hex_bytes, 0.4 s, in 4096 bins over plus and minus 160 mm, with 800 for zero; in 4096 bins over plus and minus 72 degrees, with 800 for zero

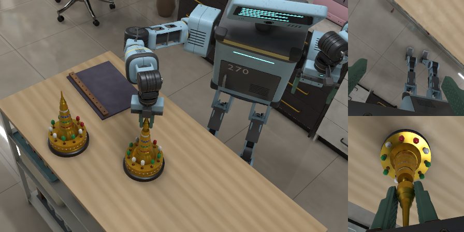R -3 1104 1009, 0 100 0, 100 0 -2, 24. L 560 928 1033, 0 100 0, -94 0 34, 110. Base. Camera 1356, 6 72 69, 100 -9 0

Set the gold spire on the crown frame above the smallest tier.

8207F388B7F8809801FEE800800800800800800000800800800
